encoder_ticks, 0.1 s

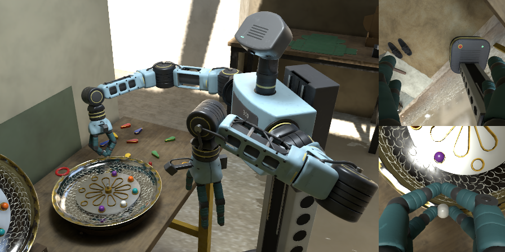R joints 87 45 -90 69 105 -85 8, 556 -256 129, -8 26 -96, 96 26 -1, 0, tips 19 -6 129, 19 5 129, -19 16 131, -19 -13 130. L joints 161 74 -131 118 118 -107 131, 352 324 335, 0 0 -100, 0 -100 0, 112, tips 19 66 131, 19 -66 131, -19 -66 131, -19 66 131. Torso joints 681. Base. Camera 567 944 919, -24 -83 -50, -96 27 1
3040,2562,1020,2834,3238,1076,2137,0,19,-6,129,19,5,129,-19,16,131,-19,-13,130,3882,2893,556,3390,3390,827,3543,112,19,66,131,19,-66,131,-19,-66,131,-19,66,131,681,0,0,2048

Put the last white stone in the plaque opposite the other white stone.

3028,2374,1013,2651,3238,1085,2092,0,19,-7,129,19,6,129,-19,12,130,-19,-9,129,3881,2895,555,3392,3389,828,3543,112,19,66,131,19,-66,131,-19,-66,131,-19,66,131,682,0,0,2048
